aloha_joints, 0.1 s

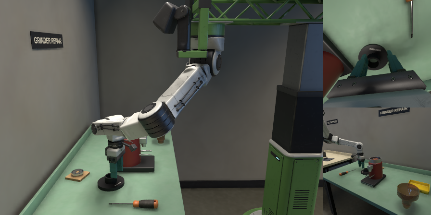R joints -59 66 111 101 -61 -76 -36, 709 1 82, 1 0 -100, 26 96 0, 56. Torso joints 510. Base. Camera 541 1062 640, -3 -97 -24, -100 3 0
[-1.021, 1.145, 1.942, 1.763, -1.060, -1.319, -0.623, 0.59, 0.510, 0.000, 0.000, 0.000]

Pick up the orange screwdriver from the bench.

[-1.181, 1.172, 2.013, 1.874, -1.042, -1.310, -0.625, 0.59, 0.510, 0.000, 0.000, 0.000]
